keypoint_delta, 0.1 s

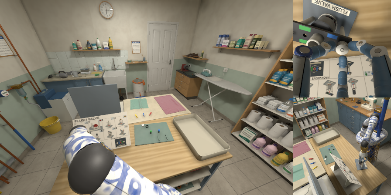R -333 643 324, 0 100 0, -92 0 39, 28, tips 0 -22 147, 18 11 146, -18 12 146. Base. Camera 1624, 0 51 86, 100 0 0

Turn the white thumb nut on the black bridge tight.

R500500500508500525492500475t500499500i501501500m498500501 B500500500
